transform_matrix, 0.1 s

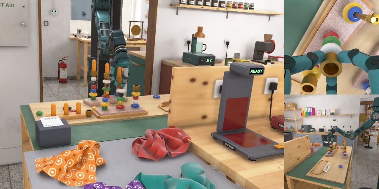R 594 226 172, 0 0 -100, -81 -58 0, 27, tips 0 -21 152, 17 10 151, -21 12 152. Base. Camera 2101 448 525, -96 -7 -26, -9 99 6
matrix: 0.583 -0.812 -0.001 0.594 -0.812 -0.583 0.002 0.226 -0.003 0.000 -1.000 0.172; gripper: 0.027; thumb: 0.000 -0.021 0.152; index: 0.017 0.010 0.151; middle: -0.021 0.012 0.152
base: 0.000 0.000 0.000

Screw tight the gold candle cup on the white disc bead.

matrix: 0.562 -0.827 -0.002 0.592 -0.827 -0.562 0.003 0.228 -0.003 0.000 -1.000 0.173; gripper: 0.014; thumb: 0.000 -0.019 0.151; index: 0.015 0.008 0.150; middle: -0.019 0.011 0.151
